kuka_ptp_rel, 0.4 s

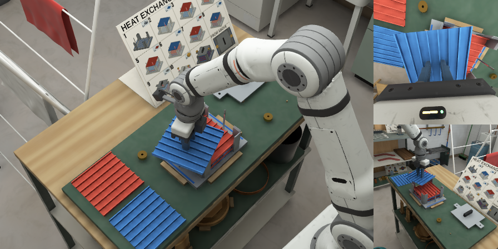R joints -8 28 113 0 39 -16, 541 71 1000, 1 0 -100, 41 -91 0, 23. Torso joints 576. Base. Camera -12 539 2047, 46 -38 -80, -65 -76 -1

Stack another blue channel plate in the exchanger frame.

PTP_REL {A1 6.32, A2 1.33, A3 -2.13, A4 0.44, A5 0.86, A6 8.08}
GRIP(13.2)
